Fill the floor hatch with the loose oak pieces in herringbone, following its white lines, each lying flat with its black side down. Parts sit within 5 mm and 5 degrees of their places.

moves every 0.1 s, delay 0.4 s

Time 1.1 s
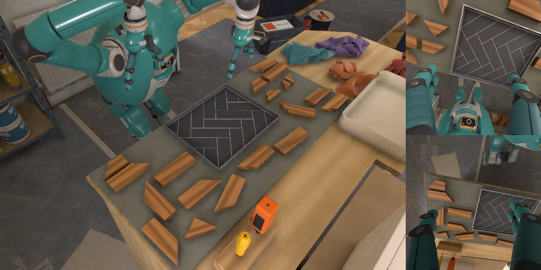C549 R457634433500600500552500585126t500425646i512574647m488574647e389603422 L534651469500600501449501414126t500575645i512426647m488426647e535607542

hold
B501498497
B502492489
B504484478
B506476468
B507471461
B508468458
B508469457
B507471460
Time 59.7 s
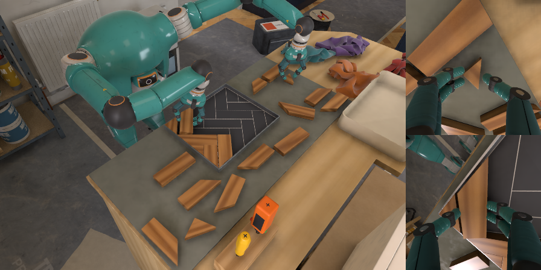C549 R486699445477597501597523501044t500469645i512530647m488530647e444640396 L600700518499600501600501509032t500525645i512476646m488477646e548629570

Lm500497501
hold
Rt500510498i500491498m500492498 Lt500496500i500504500m500504500
Rt500503499i500497499m500497499 Li500505500m500505500
Rt500499500i500501500m500501500 Lt500495500i500505500m500505500
Rt500498500i500502500m500502500 Lt500496500i500505500m500505500
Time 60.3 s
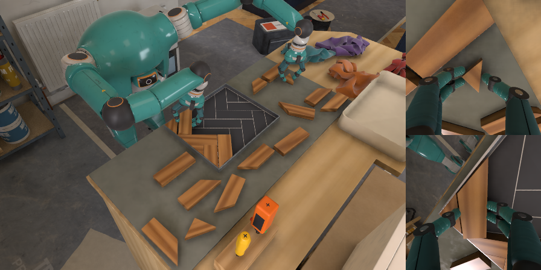C549 R485699445477597501597523501044t500469645i512530647m488530647e443641395 L600702518499600501600501509031t500525645i512477647m488477647e549630570

Rt500497500i500503500m500503500 Lt500498499i500502499m500502499
Ri500503500m500503500 Lt500494498i500505498m500505498
Lt500489496i500508497m500508497
Lt500487495i500509497m500509497
R499500500 Li500509497m500510497
R498500500e498496499 Li500510497
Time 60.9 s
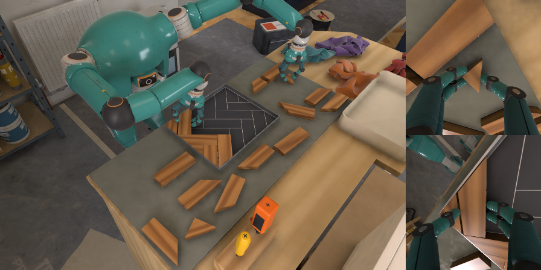C549 R485699445477597501597523501049t500467645i512532647m488532647e443641395 L599701518499600501600501509023t500521646i512481647m488481647e549630570

R496500500
R496499500
R497499500
hold
R499500500
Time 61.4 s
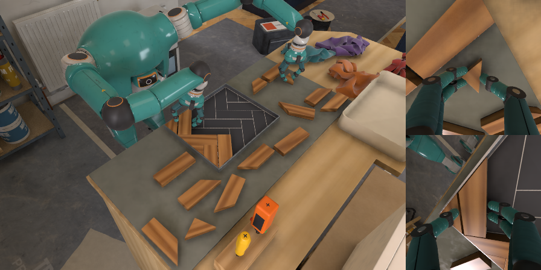C549 R485699445477597501597523501052t500465645i512534647m488534647e443640395 L600702518499600501600501509020t500519645i512482646m488482646e549630570

hold
hold
R501495500 L500494500
R502489499 L500486500
R503484498500501500500 L499477499500498499500
R504481495500502499500 L496473497500496498500
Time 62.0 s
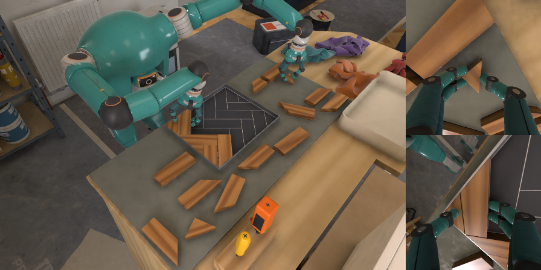C549 R484699445477597501597523501053t500465645i512535647m488535647e442640394 L600701518499600501600501509020t500519645i512482646m488482646e549630570

R502482489500504499500 L487477492500494498500
R500487483500507498500 L478486487501492497500
R498493476500511497500 L467493480501489496500e496493504
R495497469499513496500 L459498476501486496500
R493500462499516495500 L455500473501485495500
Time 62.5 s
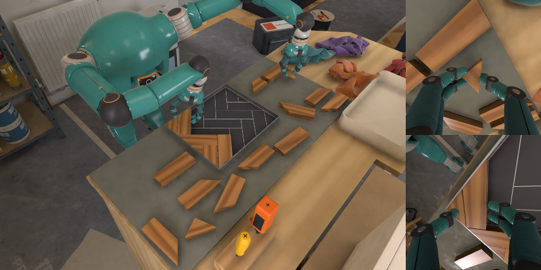C549 R485693444477597501597523499053t500465645i512535647m488535647e442636394 L599693517501600501599499511020t500519645i512482646m488482646e548628571

R492500456498520495500 L454501472502483495500
R492500454498522495500e463497485 L453500471502482495500
R492500454497522494500e463495488 L453500471503483495500
R492500454497521494500 L453500471503483495500
R492501455497520495500 L454500472503483496500e504485460
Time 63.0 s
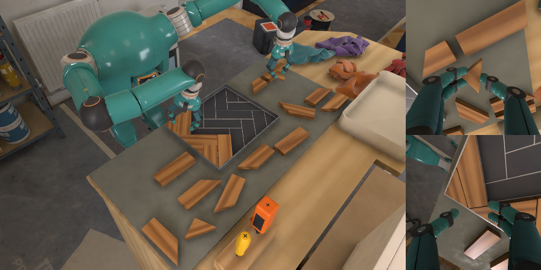C549 R484689429484599505596517478053t500465645i512535647m488535647e430635387 L581689506509600504594491532020t500519645i512482646m488482646e546625573

R493504460497518496500 L457503473503485497500e502486458
R495507466497515497500 L461506476503487497500e501490458
R497508476497510498500 L471509483502491498500e500495467
R498507485498506499500 L483509489501494499500
R499506493499503500500 L492507496
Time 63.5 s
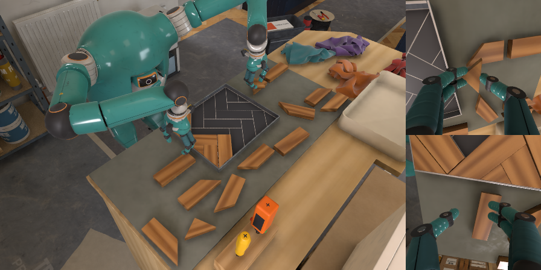C549 R480689404496600504581506441053t500465645i512535647m488535647e411634381 L556689491516598513578479559020t500519645i512482646m488482646e549620557

hold
R500500500 L500500500
hold
hold
R500503500 L500505499
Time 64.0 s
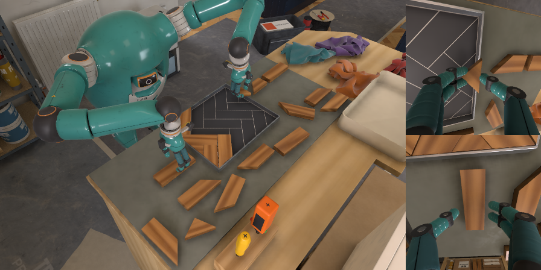C549 R478693392499600501569501428053t500465645i512535647m488535647e405636379 L542693483518596520567473569020t500519645i512482646m488482646e549617541

R499507500 L500510499
R499511500 L500511500
R500513500 L500508500
R500513500 L500506500
R500511500 L500505500
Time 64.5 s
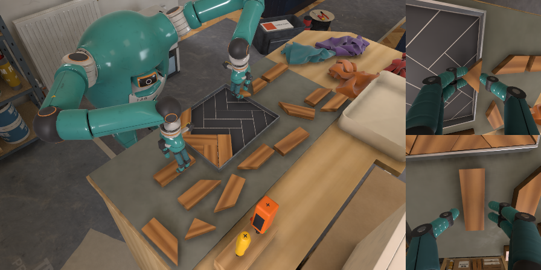C549 R478694392499600501569501428053t500465645i512535647m488535647e405636379 L542694482518596519567474569020t500519645i512482646m488482646e549617541

R500509500 L500505501
R500507500 L500504501
R500504500 L501502501
hold
hold
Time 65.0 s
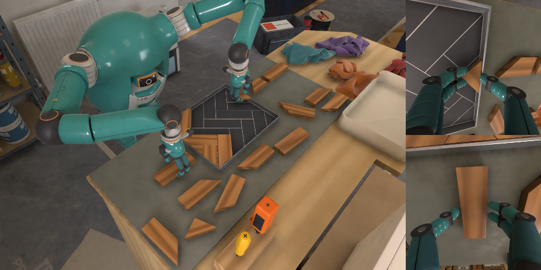C549 R478700392499600501569501428053t500465645i512535647m488535647e405639379 L542698482518596519567474569020t500519645i512482646m488482646e550619540

hold
Rt500505500i500495500m500495500 Lt500494498i500505498m500505498
Lt500501500i500501500m500501500
Rt500505500i500495500m500495500 Lt500501500i500498500m500498500
Rt500501500i500499500m500499500 Lt500502500i500497500m500497500
Rt500505499i500496499m500496499 Lt500502500i500496500m500496500
Rt500510497i500492498m500492498
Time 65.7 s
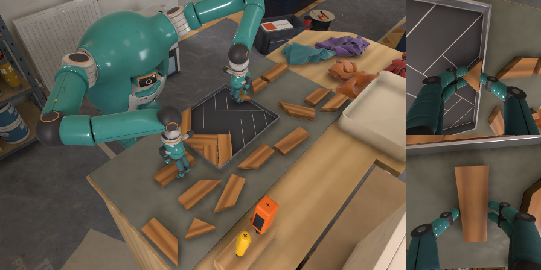C549 R478702392499600501570501428052t500466645i512534647m488534647e405640379 L543699483518596519567474569021t500519645i512482646m488482646e550619540

Rt500514497i500489498m500490498 Li500498500
Rt500513497i500490498 Lt500501500i500498500m500499500
Rt500513497i500489498m500489498 L501500501t500502500m500499500
Rt500513497 L502500503
L503499504
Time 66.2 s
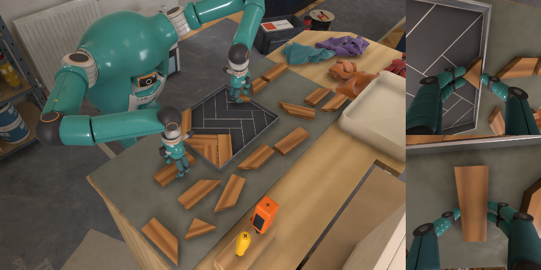C549 R478702392499600501570501428046t500469645i512531647m488531646e405640379 L543699483518596519567474569028t500523645i512478646m488478647e550619541

L504499503
L503499502
hold
hold
R500495500 L499494499t500505500i500496500m500495500
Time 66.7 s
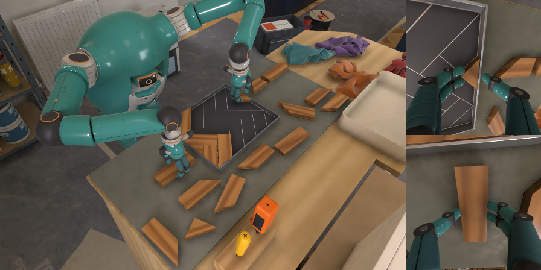C549 R478702392499600501570501428044t500469645i512531647m488531646e405640379 L543699484518596519567474569031t500525645i512476646m488476647e550619542

R500490500500501499500 L498488498t500511500i500488500m500487500
R500483500 L498485499500501500500m500488500
R500478501499502500500 L499485501500504501500i500493500m500493500
R502477504499504499500 L503485504499510501500i500498500m500498500
R505480508498506499500 L507488508498516502500
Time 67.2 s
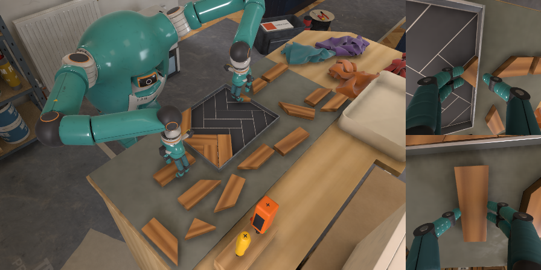C549 R478700392500600501569501428044t500469645i512531647m488531646e405639379 L544697484518596519567474569036t500527645i512474647m488474647e550619543

R510487514498508499500 L511492513498522503500
R515494521498509498500e516493504 L514496517498527504500e497505536
R519498527497512498500e523493506 L515499518498529504500e496507538
R522499532495515498500e530494508 L515500517498530504500e495509535
R525500535495516497500e535495511 L515500517499530505500
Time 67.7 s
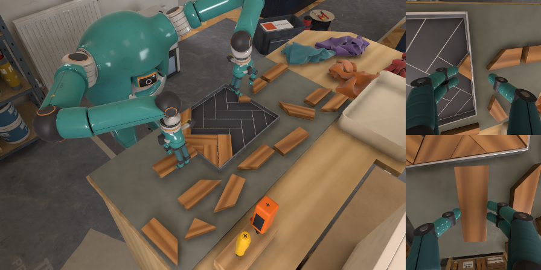C549 R479690394501600498564498423044t500469645i512531647m488531646e405635380 L545689486518597514580477556054t500536645i512465647m488465647e549618548

R525500536495517497500e537494514 L515500517500530505500
R526499536494517497500 L514500517500530505500
R526500537494517498500 L514501516501530505500
R525501537495517499500 L515502516501530505500
R525501535495516499500 L515502516502530504500
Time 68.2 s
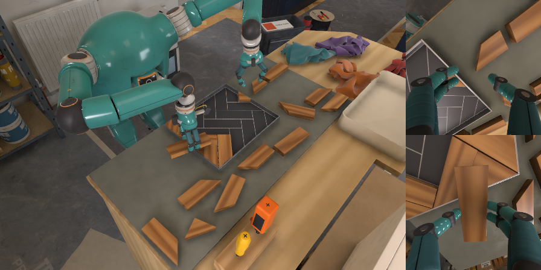C549 R491689410504599490542489410044t500469645i512531647m488531646e419632384 L553689495513599502599487506054t500536645i512465647m488465647e547622567

R522504531496514499500 L515504517502529504500
R519506526497511499500 L514506515502526503500
R513507519497508499500 L510507511502519502500
R508507512498505499500 L506506507502513501500
R504505505 L503504504501507501500
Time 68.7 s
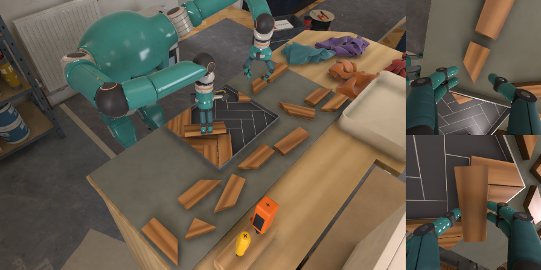C549 R504689430502598479512479403044t500469645i512531647m488531646e442629396 L561690504503600499588496452054t500536645i512465647m488465647e544626578

hold
R500500500500500500500
hold
hold
R500504500 L500502500
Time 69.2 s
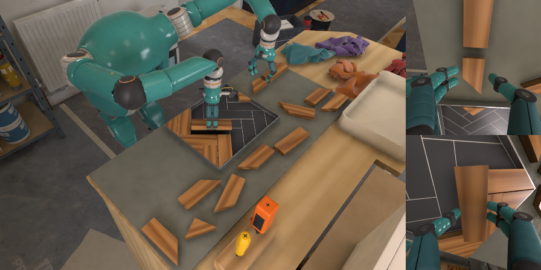C549 R510693437500597475501475403044t500469645i512531647m488531646e452630405 L565693509499600500572501431054t500536645i512465647m488465647e543628580

R499509501500500501500 L500505500
R499510501 L500509500
R500508500 L500511500
R500506500 L499511500
R500505500 L499509499
R500504500 L500508500
R499504499 L501508500
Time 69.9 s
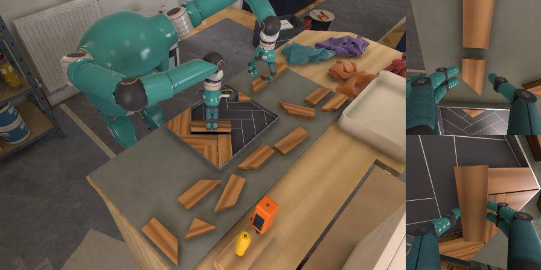C549 R509696437499597475501475403044t500469645i512531647m488531646e452632405 L565695509499600501572501431054t500536645i512465647m488465647e543628580

R498503498 L501507500
R497502498 L500506500
R498500499
hold
hold
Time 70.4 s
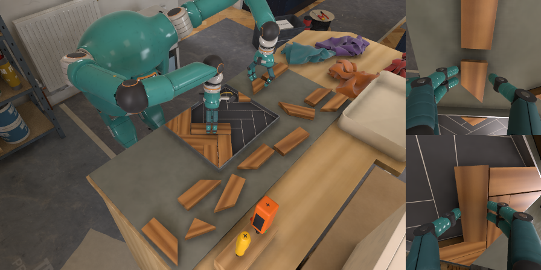C549 R509699437499597475501475403044t500469645i512531647m488531646e453634405 L565700509499600501572501431054t500536645i512465647m488465647e544629579

hold
R500500500t500507498i500495499m500495499 Lt500495500i500505500m500505500
Rt500501500i500499500m500499500
Rt500498500i500502500m500502500 Li500505500m500505500
Rt500497500i500503500m500503500 Lt500500501i500501500m500505500
Rt500497500i500503500m500503500 Lt500497500i500503500m500503500
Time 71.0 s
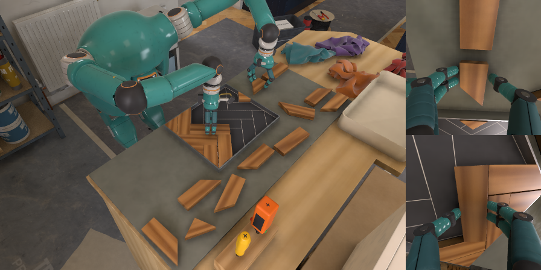C549 R509699437499597475501475403044t500469645i512531647m488531646e452634404 L565701509499600501572501431054t500536645i512465647m488465647e544629579

Lt500491498i500506499m500506499
Lt500486496i500510498m500509498
Rt500499500
R500500499 Lt500486497i500511498m500511498
R500499496 Lm500511497
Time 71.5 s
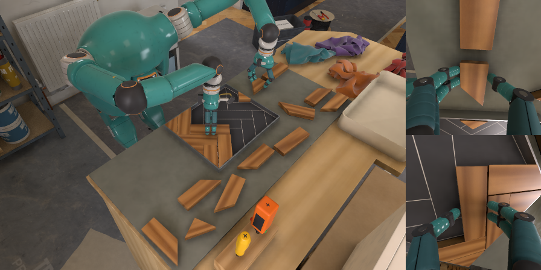C549 R509699437499597475501475403049t500467645i512533647m488533647e452634404 L565701509499600501572501431047t500533646i512468647m488469647e544629579

R500499494
R500499494
hold
R500500498
hold
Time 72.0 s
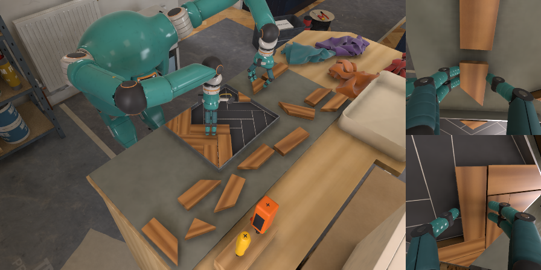C549 R509699436499597475501475403053t500465645i512534647m488534647e452634404 L565701509499600500572501431044t500531645i512469647m488469647e544629579

hold
R500498500 L500494500
R500495501 L500486500501501500500
R500492502 L499478499501505500500
R500489502 L497474498501510501500e499492497
R500487502500499500500 L489478494501515501500
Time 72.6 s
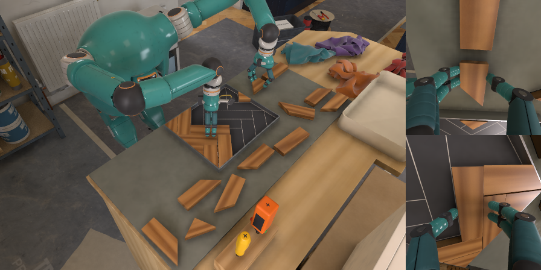C549 R509699434499597475501475403054t500463645i512534647m488534647e451634403 L565701509499600501572501431044t500531645i512470647m488470647e544629579

R501487500 L480484489502520501500
R501489497501497500500 L472493485503525501500
R502490494502496500500 L468498483503529501500
R502493492502495500500 L467500482503531501500
R503495489502494500500 L468500483503531501500
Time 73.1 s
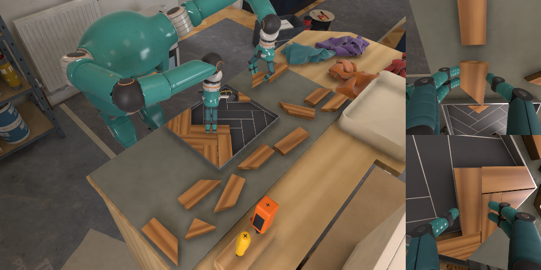C549 R509694435500597475502475403053t500464645i512534647m488534647e451631404 L563691507499600502562502422044t500531645i512470647m488470646e544626578

R504498485502492500500 L469501484503530501500e505491476
R504499482503491501500 L469500484503530501500
R505500479504489501500 L469500483503530500500
R506500476504486501500 L470500484503530499500
R506501474504485501500 L470500484503530499500
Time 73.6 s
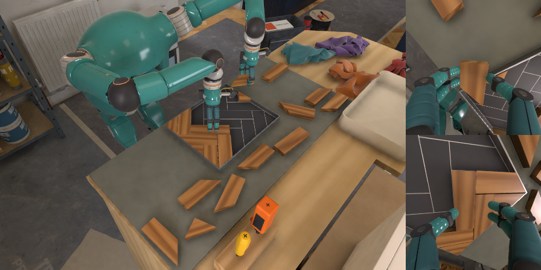C549 R510689432501598478510478403053t500464645i512534647m488534647e448630402 L546689499500600508513508401044t500531645i512470647m488470646e547624569

R506500473505484501500 L470500484503530499500e500490467
R507500473505484501500 L469500484503531499500e498489465
R507500473505484502500 L469500485503531498500e497491464
R507501473505484502500 L468500485502530498500e495492464
R507501473504485502500 L468501484502530498500e493493462
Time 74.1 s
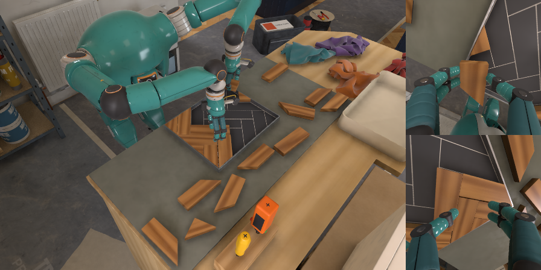C549 R513689420504599485532485406053t500464645i512534647m488534647e443632397 L530689490506599513458514411044t500531645i512470647m488470646e549619553

R506500475503486502500 L466500483502530498500e490493460
R505500479503488502500 L465500483501530497500e487492460
R504501482502491502500 L467500484501528497500
R504499486501494501500 L470500485501524498500
R503500490500496501500 L476500489500517499500
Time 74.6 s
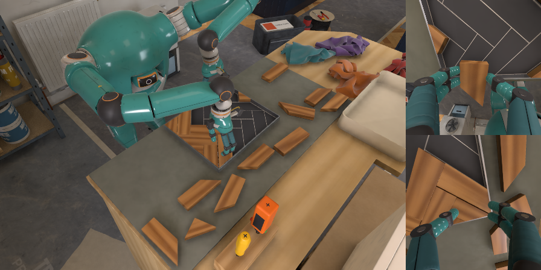C549 R517690405503600496558495419053t500464645i512534647m488534647e442636394 L513689481517598511416521450044t500531645i512470647m488470646e547614532

R502500494500497501500 L484500493500511499500
R501500497 L493500496500506500500
hold
L500500500
hold
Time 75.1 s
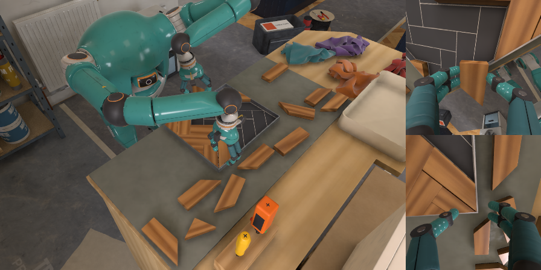C549 R519690396500600500570500429053t500464645i512534647m488534647e445638396 L497689473525597503403525493044t500531645i512470647m488470646e540611513

hold
B502504500
B505510500
B508516499
B511522499
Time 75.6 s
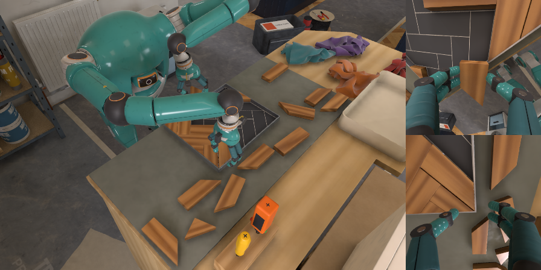C549 R519690395500600500571500430053t500464645i512534647m488534647e445638397 L495689472525597502403525499044t500531645i512470647m488470646e539611511

B513527499
B515531499
B516533498
B517534498
B517534499
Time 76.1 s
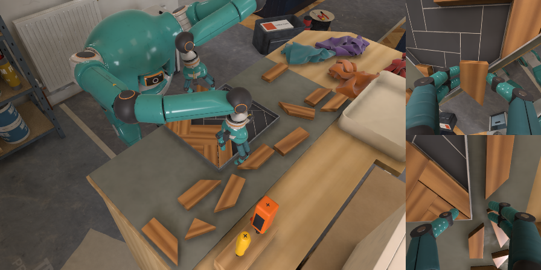C549 R527690398500600500571500429053t500464645i512534647m488534647e452638399 L503689474525597502403525499044t500531645i512470647m488470646e546611513

B515532499
B513528499
B512523499
B509518499
B506512499
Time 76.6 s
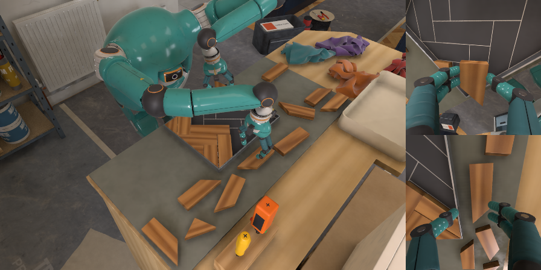C549 R546690404500600500571500429053t500464645i512534647m488534647e470638405 L522689481525597501403525499044t500531645i512470647m488470646e565611519

B503506500
hold
hold
hold
hold
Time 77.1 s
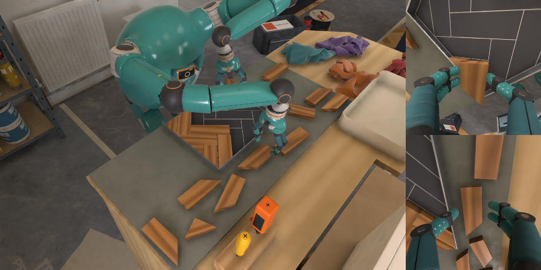C549 R556690408499600500570500429053t500464645i512534647m488534647e482638410 L533689485525597501403525500044t500531645i512470647m488470646e577611523

hold
R500503501 L500502501
R500505501 L500505501
R500507502 L500507502
R501507502 L500507502
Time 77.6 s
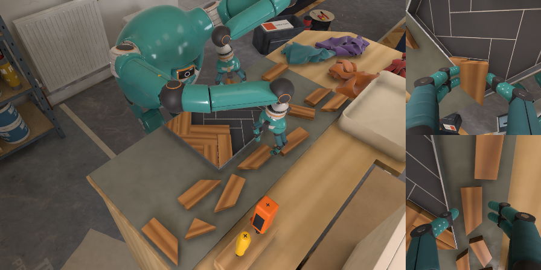C549 R556690408500600500570500429053t500464645i512534647m488534647e482638410 L532689485525597501403525499044t500531645i512470647m488470646e577611523

R501505502 L500505501
R500502501
hold
hold
hold
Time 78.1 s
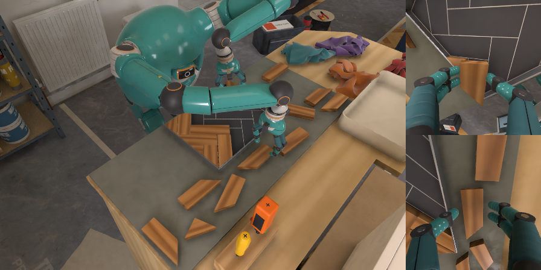C549 R556693408499600500570500429053t500464645i512534647m488534647e482639410 L532692485525597501403525499044t500531645i512470647m488470646e578613523

R500502500 L499502497
R499505500 L498504494500499500500
R498509499 L499508495
R498511499501500499500 L500510498
R499511500 L500509500
R500509500500500500500 L499507500
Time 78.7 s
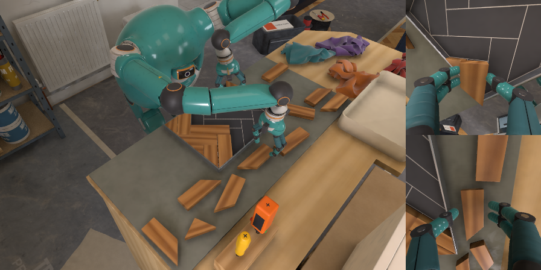C549 R556694409500600500570500429053t500464645i512534647m488534647e482639409 L532693484525597501403525499044t500531645i512470647m488470646e578613522

R500509500 L500505500
R500509500 L500505501
R500507500 L501503502
R500505500 L501502504
hold
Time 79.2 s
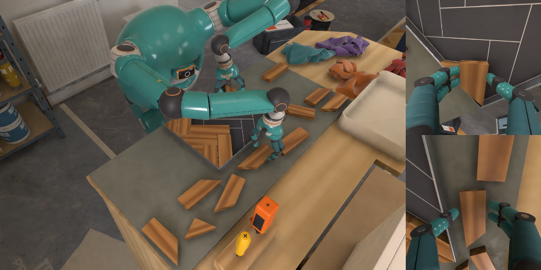C549 R555699409500600501570500429053t500464645i512534647m488534647e481642408 L532698484525597502403525499044t500531645i512470647m488470646e578616519

R500501500
Lt500486496m500510498
hold
Lt500489497i500508498m500507499
Lt500497500i500503500m500503500
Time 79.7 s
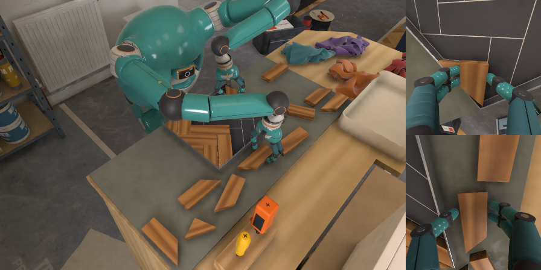C549 R555702409500600500570500429053t500464645i512534647m488534647e481644408 L532699485525597501403525499044t500531645i512470647m488470646e578617519

Lt500501500i500499500m500499500
Lt500502500i500498500m500498500
Lt500503500i500497500m500497500
Li500497500
Lt500502500
hold
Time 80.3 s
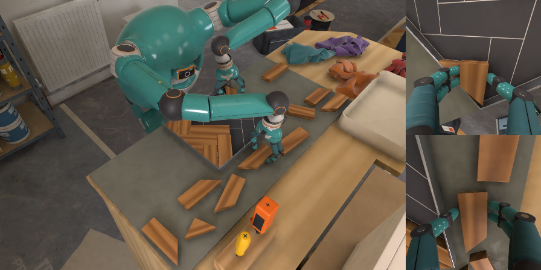C549 R555702409500600500570500429053t500464645i512534647m488534647e481644408 L532699485525597501403525499047t500533646i512469647m488468647e578617519

hold
L502500500
L504500500
L504499501
L503499501
L502500500
hold
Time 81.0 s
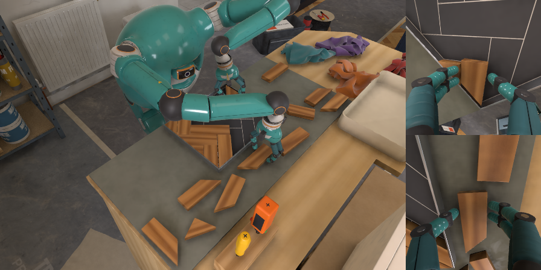C549 R555702409500600500570500429053t500464645i512534647m488534647e481644408 L532699485525597501403525499052t500535645i512466647m488466647e578617519

hold
hold
Rt500505500i500495500m500495500 L498500495
L497500489
Rt500505500i500495500m500495500 L498500483e494499490
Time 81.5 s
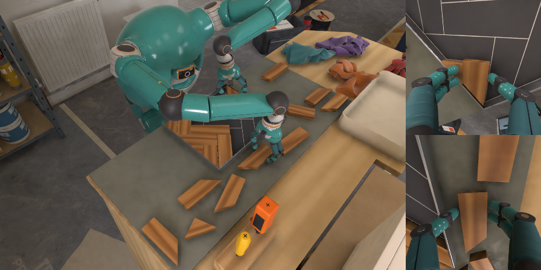C549 R555702409500600500570500429053t500464645i512534647m488534647e481644408 L534699485525597502403525499053t500536645i512465647m488466647e579617521

Rt500501500i500499500m500499500 L500500480
Rt500505499i500496499m500496499 L504500482
Rt500510497i500492498m500493498 L508500487
Rt500514497i500489498m500490498 L513500493
Ri500490498 L516500498
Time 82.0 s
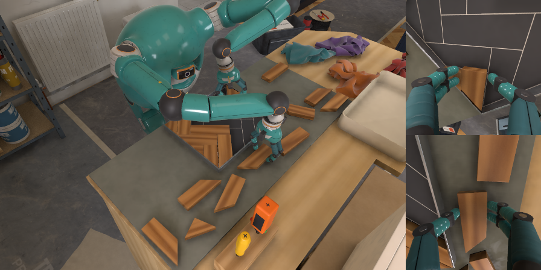C549 R555702409500600500570500429047t500467646i512531647m488531647e481644408 L533699479525597502403525499053t500536645i512465647m488466647e578617518

Rt500514497i500489498m500490498 L514500502
L510500504
Rt500513497 L505500505
L502500506
L500500505
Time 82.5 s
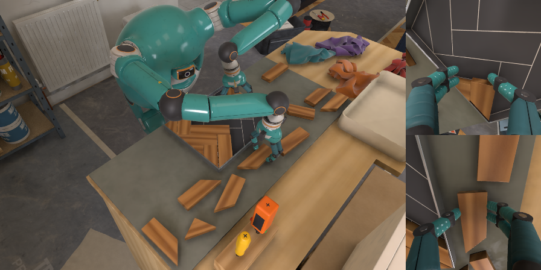C549 R555702409500600500570500429044t500469645i512530647m488530646e481644408 L539699475525597502403525499053t500535645i512465647m488466647e579619519

L500500504
L500500503
hold
hold
hold
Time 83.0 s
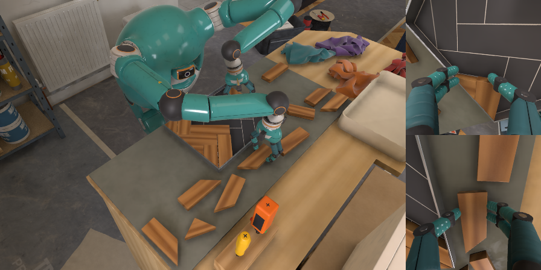C549 R555702409500600500570500429044t500469645i512530647m488530646e481644408 L541699477525597501403525499053t500535645i512465647m488466647e581619522

R500494500 L498494500
R500487500 L497487500500499500500
R499478501500504500500 L500480500500496500500e497486507
R498475503500509500500 L505478501500492501500
R495477509500515500500 L517483502500486502500
R491483517500520500500 L528491503500480502500
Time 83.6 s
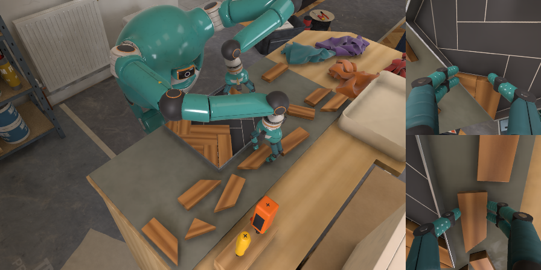C549 R555701409500600501570500429044t500469645i512530647m488530646e481644408 L541698478525597502403525499053t500536645i512465647m488466647e581618523

R488491525500524500500 L537497504499475502500
R485496530500528500500 L540499505499472503500
R484499532500530501500 L540500505498470503500e509505525
R484500532500530501500 L539500504498470502500e507504522
R484501530500531500500 L538500504498470502500e506505520
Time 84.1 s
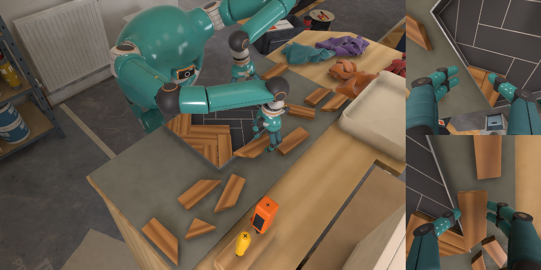C549 R553690413501600500554500416044t500469645i512530647m488530646e479638407 L547689479522597506405523479053t500535645i512465647m488466647e582615530

R484500529500531500500 L537500504498470502500e506506519
R485500529501531500500 L536500504497470502500e505505518
R486499529501531500500 L536500505497470501500e504505516
R485500529500531501500 L536500505497471501500e503505514
R485500529500530501500 L536500504497471501500e502503513
